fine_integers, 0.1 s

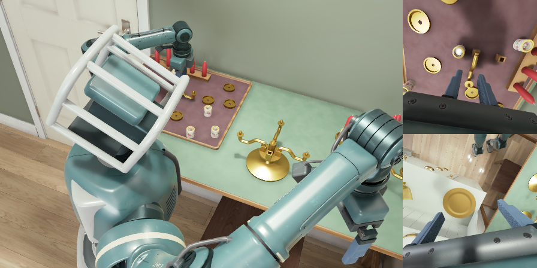R 372 -305 473, 0 0 -100, 0 100 0, 110. L 269 594 100, 0 0 -100, 57 82 0, 32. Base. Camera 58 -603 1040, 17 68 -71, 98 -20 4
37176,-30462,47263,-2,-31415,-12,11000,26854,59366,9965,-9308,-29971,17,3191,0,0,0

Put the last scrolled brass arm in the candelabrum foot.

37164,-30465,47268,1,-31415,-7,11000,25590,61384,9565,-9269,-29849,-170,3191,-1,-2,0
